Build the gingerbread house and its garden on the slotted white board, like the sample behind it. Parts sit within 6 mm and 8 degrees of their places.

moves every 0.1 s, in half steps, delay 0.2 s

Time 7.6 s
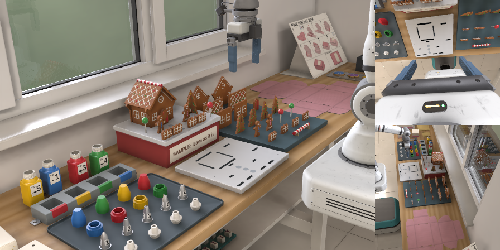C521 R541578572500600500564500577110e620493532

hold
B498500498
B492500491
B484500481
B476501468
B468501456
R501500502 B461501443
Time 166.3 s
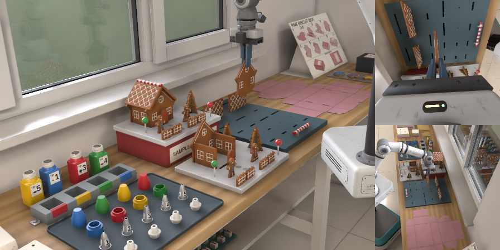C521 R552596642500600500577500436006e620504590

R490492387
R484492388
R478492386
R473492389
R470492391
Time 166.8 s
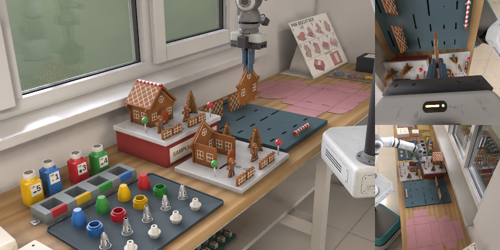C521 R549594613500600500577500437006e625499577

R465492391
R462492391
R459494392498498501500
R455496394
R452502396
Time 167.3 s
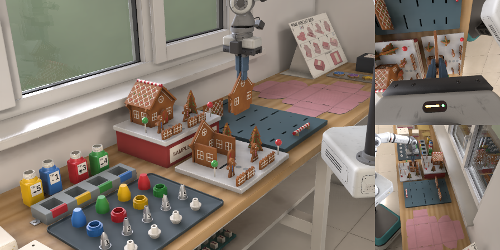C521 R540592586500600500578500437006e623499569

R455520402
R461544412
R471570436
R483592466
R494594489
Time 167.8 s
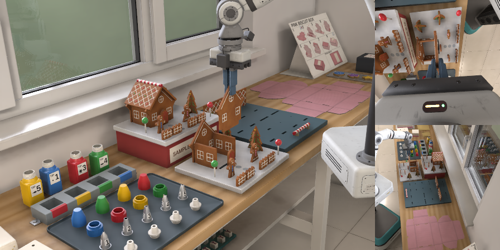C521 R529600563500600500578500438006e613503562

R500582500
R501564502
R501546502
R500528500
R500510500
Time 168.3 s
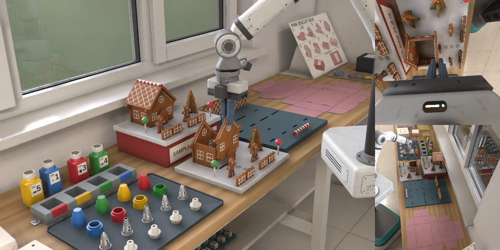C521 R528619562500600500578500437006e604508562

hold
hold
hold
R501504502
R499510503
R499514503
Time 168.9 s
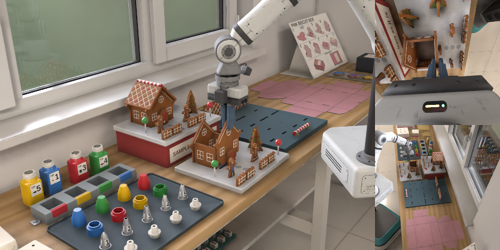C521 R528621562500600500578500437006e603508562

R500514500
R500516500
R500516500
R500514500
R500508500
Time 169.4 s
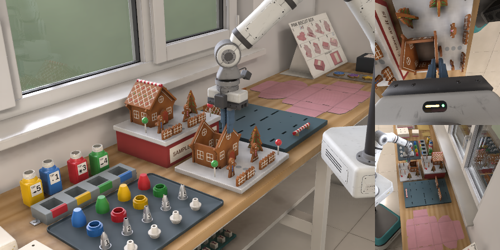C521 R528625562500600500578500437006e601510562

R500504500
hold
hold
R500500500500500500518
hold
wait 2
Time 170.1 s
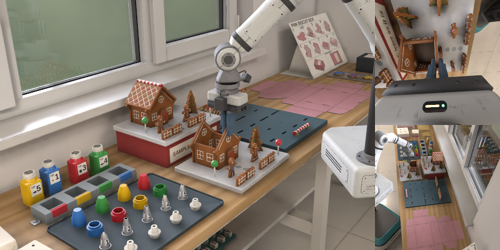C521 R528626562500600500578500437010e600510562

hold
hold
R502496499
R502480499
R500458500
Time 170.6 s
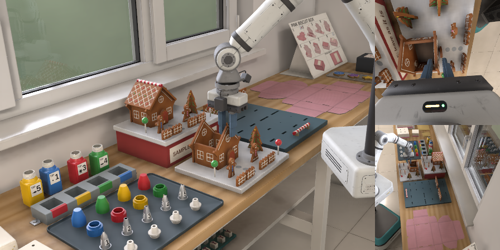C521 R528626562500600500578500437024e600510562

R498428505
R499410514
R497410540
R495430569
R491468596
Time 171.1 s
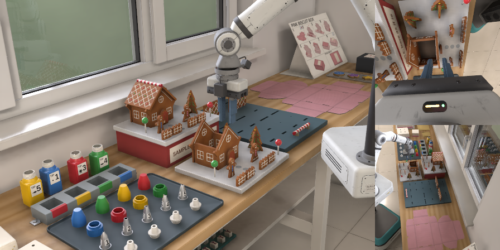C521 R528611564500600500578500437024e608505563

R490500611
R493518616
R491522617500502500500
R490522615
R490522615
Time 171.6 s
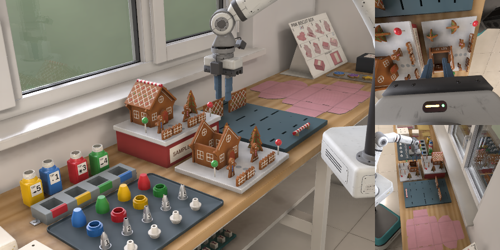C521 R526607589500600499578500437024e606507574

R492522614502500499500
R493522616
R490522615
R490522615501502502500
R492522614
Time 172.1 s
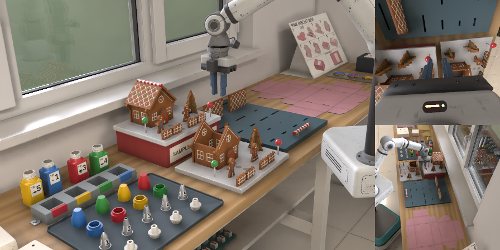C521 R524612618500600499577499437024e600515588

R492522614
R492526610
R493532600
R494542576
R496548550
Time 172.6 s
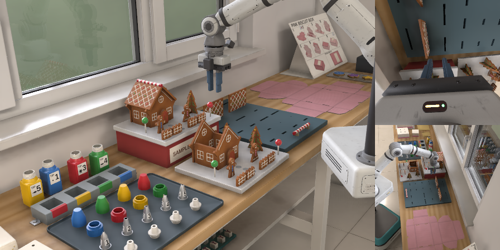C521 R522618647500600499577500436024e594526603

R498544526
R499532510
R499516503
hold
R500500500500502500500
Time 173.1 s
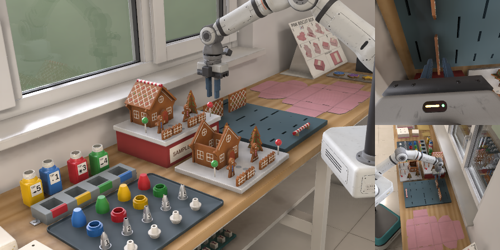C521 R522628656500600499577500436024e591533608

hold
hold
R501510497
R501520497
R501526497
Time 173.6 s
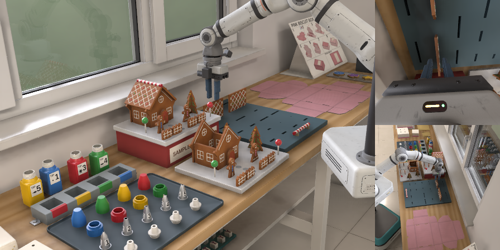C521 R522629657500600499576500435024e591533608

R502522499
R502514499
R500508500
hold
R500502500
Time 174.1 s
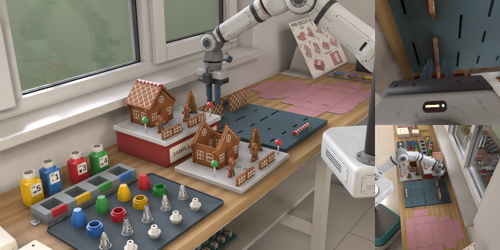C521 R522634656500600499576500435024e590535609

hold
hold
R500500500500500500483
hold
hold
hold
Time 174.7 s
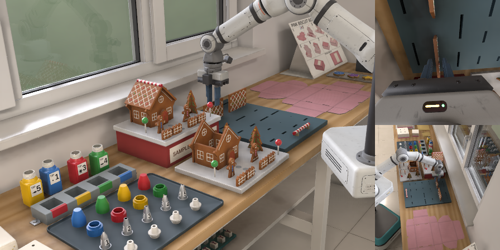C521 R522634656500600499576500435017e590535609

hold
hold
R500488500
R499470498502500499497
R506448490503494496500
R517430472501484490500
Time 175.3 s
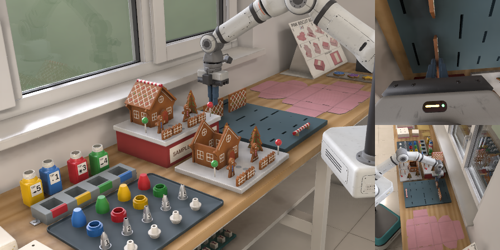C521 R522633656500600499576500435007e591534609

R528432452500474484500
R536446437501468481507
R540468432503466480500
R542480431503466480500
R538488433500466479500
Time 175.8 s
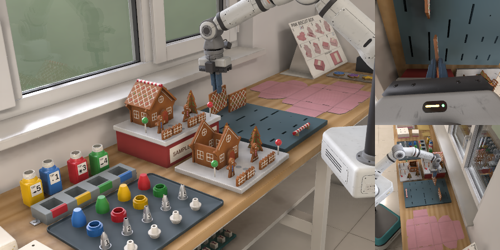C521 R528619646510599502587492451006e595524599

R535492435500466479500
R529494436502466478500
R524494436502466478500
R517494436502466478500
R513496436501466481500
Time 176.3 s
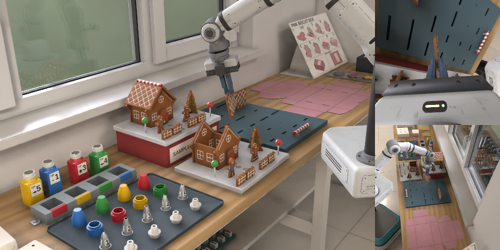C521 R537616629526596509595476479006e596518589

R506494437501466481500
R502494437503466480500
R496494438502466478500
R491496439502466478500
R487494439501466481500
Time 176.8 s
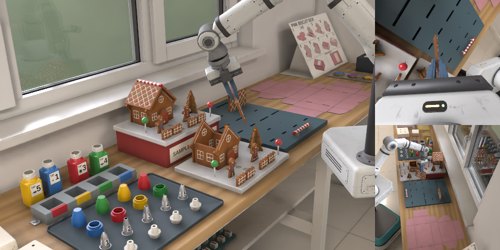C521 R538615613538590521591460507006e593518579

R484494438501466481500
R480494438503466480500
R475496438502466478500
R470496437503466480500
R469496435501466481500
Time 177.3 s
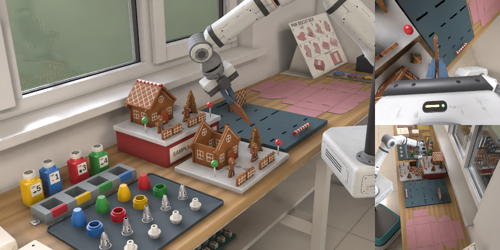C521 R534614598545582535577444532006e587521568

R467498432501466481500
R467500427501468481500
R466506430502470483500
R470510437501476486500
R477516454501482490500
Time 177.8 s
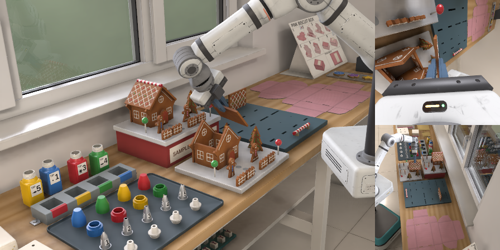C521 R526613580546574549554433551006e580529556

R486520471
R495516487
R498508496500500500500
R500502500
hold
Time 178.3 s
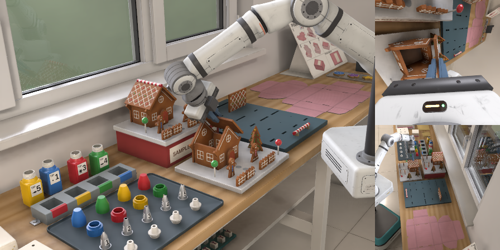C521 R521617572545571554544429556006e577534551

hold
R498502496
R496508493
R496510493
R498510496
R501506502
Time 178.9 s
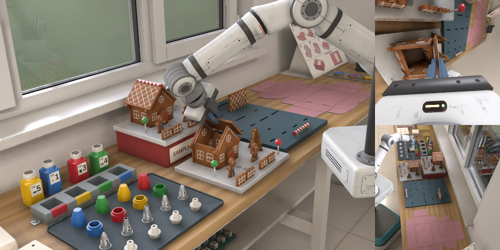C521 R521619571545571554544429556006e576536550

R502506504
R502504504
R502504504
hold
hold
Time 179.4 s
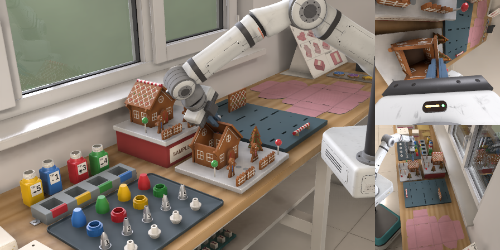C521 R521620571545571554544429556006e576536551

hold
R500500500500500500518
hold
hold
hold
hold
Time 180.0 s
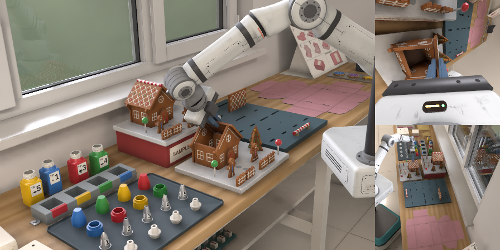C521 R521621571545571555544429556013e575536551

hold
R497490495
R491476489
R490454494497494499500
R497432515493488499500
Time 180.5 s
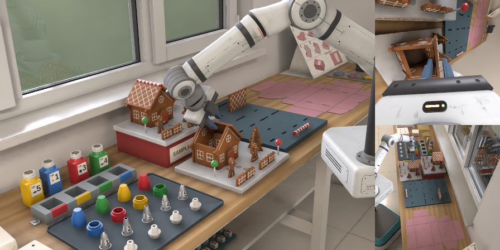C521 R520619570545571554544429556024e576536550

R507432551487480498500
R517454584483472498500
R521482605482468496500
R524498610480466497500
R522504607480466497500
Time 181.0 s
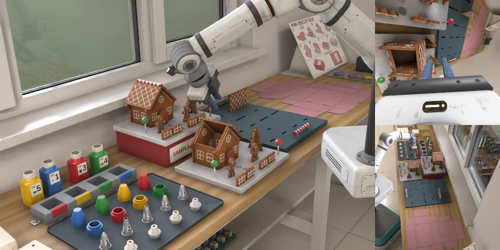C521 R522607584536577554531436570024e585523558

R521508600479466500500
R520510594479464500500
R519512592480464497500
R517512589480464497500
R518516586480466497500
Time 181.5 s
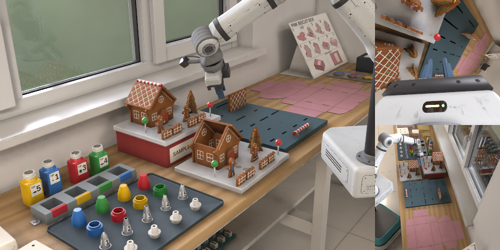C521 R528609610521586548506450587024e596514571

R520514585478466498500
R520516585480466497500
R518516586481464499500
R520516585480464497500
R521516584478466498500
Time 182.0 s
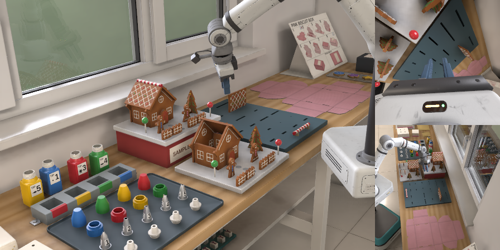C521 R533613632509593536478467592024e602512583

R521518587478466498500
R522520589480464497500
R524520592480464497500
R524522594480464497500
R527524599480466497500
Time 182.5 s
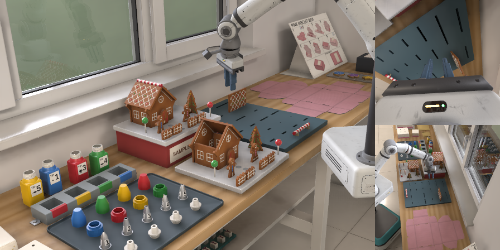C521 R539618654502598520450484585024e604515597

R526526600481466499500
R526526600481468499500
R525526591486472499500
R522526577488480500500
R514526554493486499500
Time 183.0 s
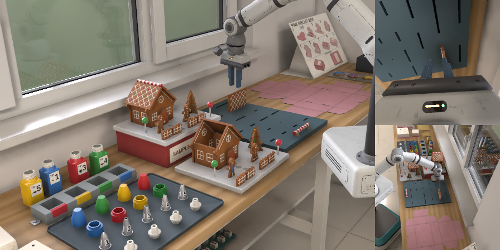C521 R545624679500600503428498569024e604527616

R509524534
R505518518
hold
R500502500500500500500
R499500498
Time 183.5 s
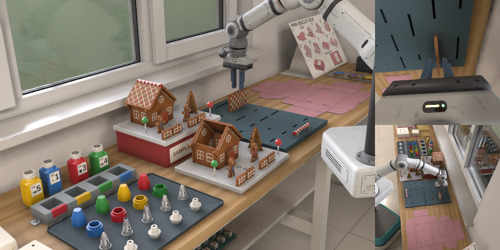C521 R548629687500600500424500565024e604534623

hold
R499504498
R498512496
R498520496
R499522498
R499520498
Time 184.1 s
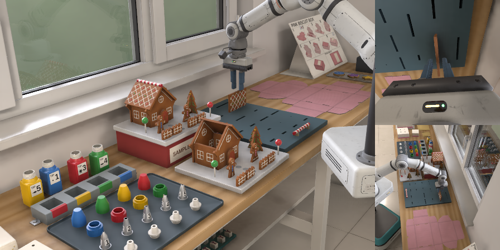C521 R547631687500600500424500565024e603535624

R499512498
R500506500
hold
hold
hold
